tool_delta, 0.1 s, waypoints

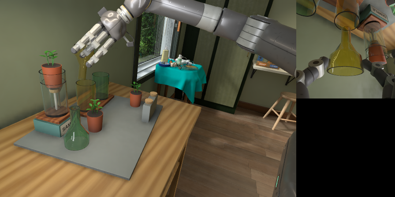R -213 149 697, -70 71 -13, 18 0 -98, 71, tips 0 -48 176, 30 104 172, 0 46 178, -30 104 172. Camera 413, 4 42 91, 99 -10 0

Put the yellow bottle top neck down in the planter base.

R504500504500502500485t500504499i500500500m500492499r500500500
